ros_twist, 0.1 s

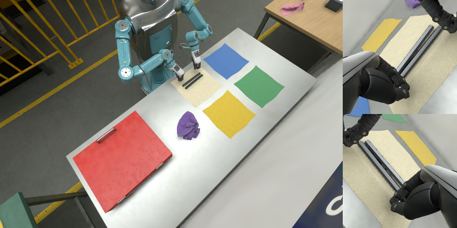R 467 -76 35, 2 0 -100, 97 25 2, 0, tips 14 43 123, 22 52 126, 4 49 125. L 464 83 35, 2 0 -100, -98 21 -2, 0, tips 14 -43 124, 22 -52 125, 4 -50 125. Base. Camera 1012 -526 1039, -33 21 -92, 61 79 -4

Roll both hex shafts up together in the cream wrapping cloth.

right_twist: {linear: {x: -0.006, y: -0.010, z: 0.002}, angular: {x: -0.04, y: 0.12, z: 0.00}}
right_gripper: {position: 0.000}
right_thumb: {thumb_x: -0.001, thumb_y: -0.062, thumb_z: 0.007}
right_index: {index_x: 0.005, index_y: 0.069, index_z: 0.010}
right_middle: {middle_x: -0.009, middle_y: 0.063, middle_z: 0.005}
left_twist: {linear: {x: -0.006, y: 0.012, z: 0.002}, angular: {x: -0.04, y: 0.12, z: 0.00}}
left_gripper: {position: 0.000}
left_thumb: {thumb_x: -0.010, thumb_y: 0.063, thumb_z: 0.011}
left_index: {index_x: 0.005, index_y: -0.058, index_z: 0.020}
left_middle: {middle_x: 0.000, middle_y: -0.055, middle_z: 0.012}
cmd_vel: {linear: {x: 0.000, y: 0.000}, angular: {z: 0.00}}
